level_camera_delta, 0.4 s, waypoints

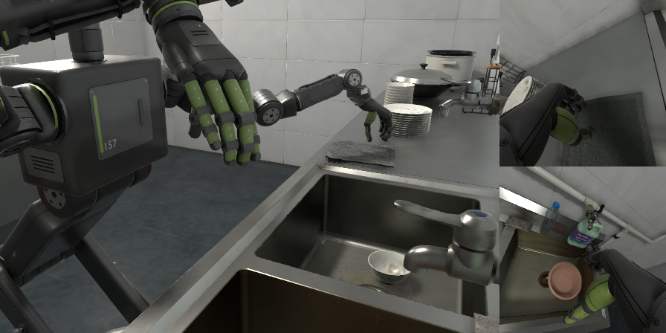R -37 140 460, 0 100 0, 61 0 -79, 96, tips 15 -12 123, 21 106 124, 4 106 125, -13 107 122, -28 104 102. L 425 384 1278, 3 100 1, -99 3 -10, 36, tips 15 -21 124, 21 -72 125, 4 -72 125, -12 -73 121, -27 -75 109. Camera 1248, 0 35 94, 100 1 0

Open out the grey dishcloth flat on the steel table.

R500500500 L480428466500536503499t500500500i500499500m500500500r500500500l500500500
